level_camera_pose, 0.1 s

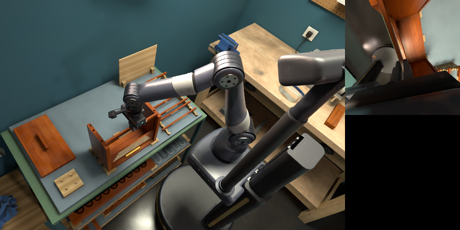R -25 873 559, 2 100 2, -66 0 75, 8. Base. Camera 1146, 14 79 59, 99 -17 0
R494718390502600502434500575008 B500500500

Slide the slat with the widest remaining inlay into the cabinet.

R494723390501600501434500575000
